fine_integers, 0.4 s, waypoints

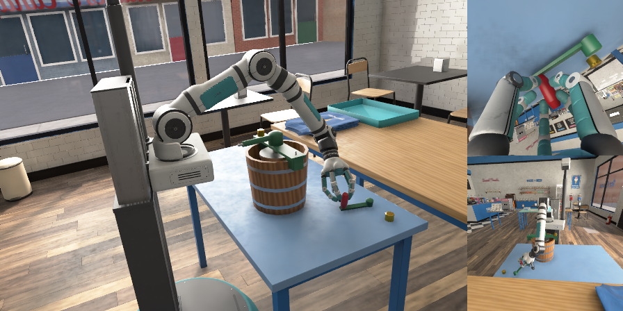R 626 -107 770, -8 -69 -72, -8 -72 69, 36, tips 0 -24 147, 23 -7 147, 18 21 147, -18 21 147, -23 -7 146. Base. Camera 38 -1109 1412, 18 91 -37, 97 -23 -10
62627,-10720,76961,23762,-1371,-521,3616,0,-2399,14666,2308,-725,14681,1750,2059,14731,-1757,2080,14726,-2287,-731,14649,0,0,0

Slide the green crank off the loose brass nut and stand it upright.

62601,-10565,76605,23378,-1339,-598,2136,0,-2351,14659,2391,-771,14739,-163,1448,14033,244,1368,14026,-2270,-706,14715,-1,-6,0
